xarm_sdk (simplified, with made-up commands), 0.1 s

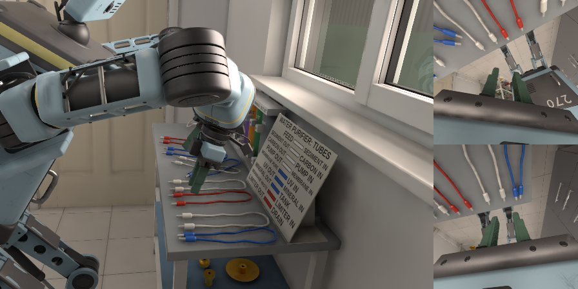R 411 -132 127, -30 -1 -96, 0 -100 0, 28. L 422 60 158, -58 3 -81, -54 -76 36, 28. Base. Camera 278 -894 524, 22 91 -35, 98 -20 8
right.set_servo_cartesian([411.0, -131.8, 127.5, 179.7, 17.2, 0.1])
right.set_gripper_position(217)
left.set_servo_cartesian([421.9, 60.2, 157.9, 156.2, 27.4, -46.5])
left.set_gripper_position(217)
base.move(0.0, 0.0, 0.0)

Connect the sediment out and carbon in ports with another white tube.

right.set_servo_cartesian([409.6, -129.8, 79.2, 179.6, 24.1, -0.4])
left.set_servo_cartesian([422.2, 60.1, 157.8, 156.2, 27.4, -46.5])
base.move(0.0, 0.1, 0.0)
